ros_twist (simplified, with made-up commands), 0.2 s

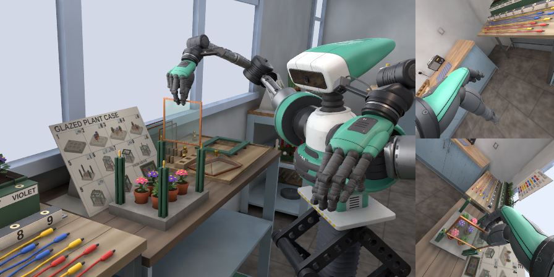R 484 -207 335, 6 7 -100, 60 80 9, 0, tips 14 40 124, 24 53 125, 5 53 125, -10 43 56, -22 42 51. L 299 484 302, 0 1 -100, -91 -42 0, 96, tips 15 12 123, 21 -106 124, 4 -106 125, -13 -107 122, -28 -104 102. Base. Camera 648 1028 550, -20 -94 -26, -98 19 5

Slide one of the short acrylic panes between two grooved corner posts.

right_twist: {linear: {x: 0.003, y: 0.000, z: -0.003}, angular: {x: 0.01, y: -0.04, z: -0.15}}
right_gripper: {position: 0.000}
right_thumb: {thumb_x: 0.000, thumb_y: 0.000, thumb_z: 0.000}
right_index: {index_x: 0.000, index_y: 0.000, index_z: 0.000}
right_middle: {middle_x: 0.000, middle_y: 0.000, middle_z: 0.000}
right_ring: {ring_x: 0.000, ring_y: 0.000, ring_z: 0.000}
right_little: {little_x: 0.000, little_y: 0.000, little_z: 0.000}
left_twist: {linear: {x: 0.000, y: 0.000, z: 0.000}, angular: {x: 0.00, y: 0.00, z: 0.00}}
left_gripper: {position: 0.096}
left_thumb: {thumb_x: 0.000, thumb_y: 0.000, thumb_z: 0.000}
left_index: {index_x: 0.000, index_y: 0.000, index_z: 0.000}
left_middle: {middle_x: 0.000, middle_y: 0.000, middle_z: 0.000}
left_ring: {ring_x: 0.000, ring_y: 0.000, ring_z: 0.000}
left_little: {little_x: 0.000, little_y: 0.000, little_z: 0.000}
cmd_vel: {linear: {x: 0.000, y: 0.000}, angular: {z: 0.00}}
